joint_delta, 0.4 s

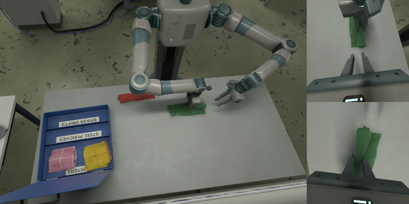R joints 83 13 -98 106 81 -83 6, 502 34 899, 0 0 -100, 100 -3 0, 28. L joints 80 56 -84 116 97 -69 -33, 537 198 981, 0 -42 -91, -100 -1 0, 29. Torso joints 747. Base. Camera 1030 -316 2045, -45 8 -89, 11 99 4

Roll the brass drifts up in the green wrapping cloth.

R497500498504497500504495 B500500500
